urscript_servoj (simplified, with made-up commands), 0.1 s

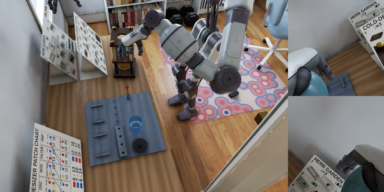R joints 93 45 -71 92 -121 78 -135, 816 -218 463, 0 0 -100, 100 0 0, 119, tips 21 -14 152, 30 130 154, 6 130 155. L joints 52 47 -44 130 36 -91 52, 584 147 323, 5 -1 -100, -99 12 -5, 59, tips 23 -4 154, 21 -113 155, 9 -54 92. Torso joints 557. Base. Camera 881 1011 1162, -24 -55 -80, -91 41 -1
right: servoj([1.6178, 0.7768, -1.2387, 1.6039, -2.1105, 1.3634, -2.3511])
right: rq_move(0)
right: set_thumb([0.021, -0.014, 0.152])
right: set_index([0.030, 0.130, 0.154])
right: set_middle([0.006, 0.130, 0.155])
left: servoj([0.9011, 0.8162, -0.7707, 2.2714, 0.6327, -1.5831, 0.9025])
left: rq_move(128)
left: set_thumb([0.023, -0.004, 0.154])
left: set_index([0.021, -0.113, 0.155])
left: set_middle([0.009, -0.054, 0.092])
set_torso([0.557])
set_base([0.000, 0.000, 0.0000])

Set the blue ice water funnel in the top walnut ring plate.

right: servoj([1.6174, 0.7758, -1.2395, 1.6031, -2.1107, 1.3641, -2.3511])
left: servoj([0.8529, 0.8807, -0.7530, 2.2337, 0.5895, -1.5518, 0.9637])
left: rq_move(123)
left: set_thumb([0.023, -0.002, 0.154])
left: set_index([0.021, -0.114, 0.155])
left: set_middle([0.009, -0.054, 0.093])
set_base([0.000, 0.000, -0.0002])
